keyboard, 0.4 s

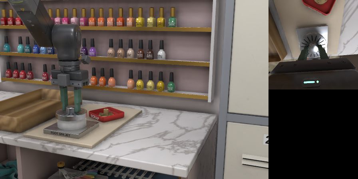R -201 279 998, 0 100 0, 92 0 -39, 36. Base. Camera 367, 0 22 98, 100 0 0

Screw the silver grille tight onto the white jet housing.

> r1 e47 x36
